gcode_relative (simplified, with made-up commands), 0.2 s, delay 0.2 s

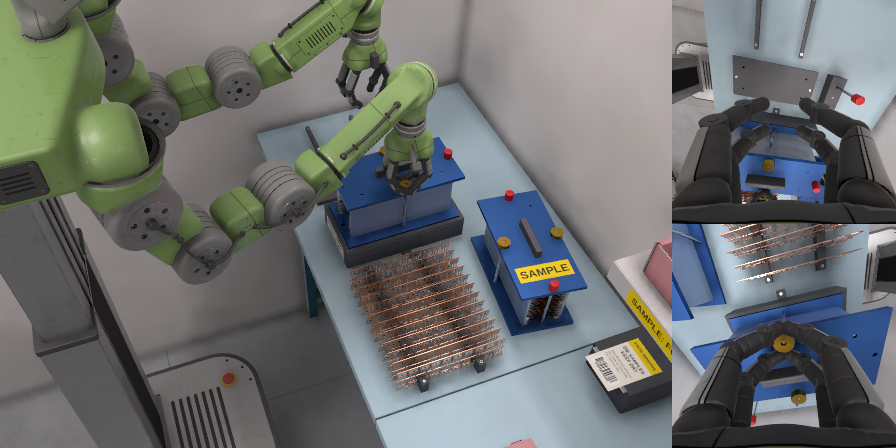R 594 -35 201, 0 0 -100, -98 20 0, 0, tips 19 -6 146, 18 5 146, -18 6 146, -18 -5 146. L 600 218 236, 0 -1 -100, 99 16 0, 32, tips 19 24 147, 18 -24 146, -18 -24 146, -18 23 147. Base. Camera 147 -971 1278, 19 62 -76, 94 -33 -3

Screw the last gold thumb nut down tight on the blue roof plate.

T1 G91 G1 X0.2 Y0.7 Z0.0 A-0.1 B0.0 C-25.3 S0.0
T2 G91 G1 X0.0 Y0.0 Z0.0 A0.0 B0.0 C0.0 S32.0
